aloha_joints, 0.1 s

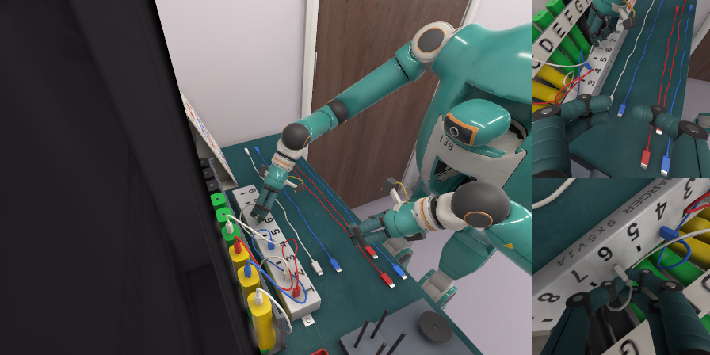R joints 41 35 -24 92 33 -70 -21, 611 -211 76, 61 15 -78, 41 78 47, 0, tips 0 -2 143, 12 13 146, -12 -1 144. L joints 43 30 -29 112 56 -77 65, 463 2 150, 30 -62 -72, -95 -21 -21, 25, tips 0 21 129, 12 -20 131, -12 -21 131. Torso joints 485. Base. Camera 808 253 633, -34 -68 -65, -88 47 -4
[0.757, 0.521, -0.514, 1.955, 0.979, -1.338, 1.142, 0.20, 0.000, 0.021, 0.129, 0.012, -0.020, 0.131, -0.012, -0.021, 0.131, 0.713, 0.612, -0.412, 1.600, 0.581, -1.222, -0.369, 0.00, 0.000, -0.002, 0.143, 0.012, 0.013, 0.146, -0.012, -0.001, 0.144, 0.485, 0.000, 0.000, 0.000]

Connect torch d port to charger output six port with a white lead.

[0.762, 0.521, -0.512, 1.955, 0.980, -1.341, 1.143, 0.19, 0.000, 0.021, 0.129, 0.012, -0.020, 0.131, -0.012, -0.020, 0.131, 0.709, 0.609, -0.418, 1.584, 0.578, -1.211, -0.374, 0.00, 0.000, 0.022, 0.127, 0.012, -0.012, 0.134, -0.012, -0.019, 0.133, 0.484, 0.000, 0.000, 0.000]
